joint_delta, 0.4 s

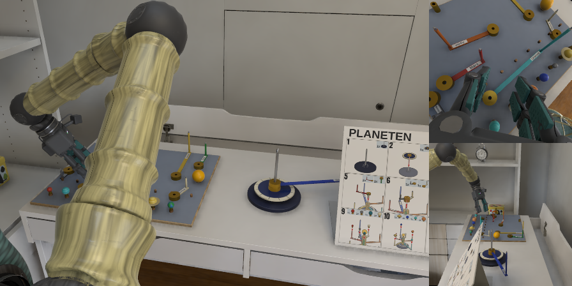R joints 122 4 55 98 -78 -82 142, 725 63 95, 25 -45 -86, -87 -49 0, 47. Torso joints 476. Camera -195 -419 669, 88 10 -46, 11 -99 0

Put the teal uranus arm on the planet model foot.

R488485498489494508507500 T499
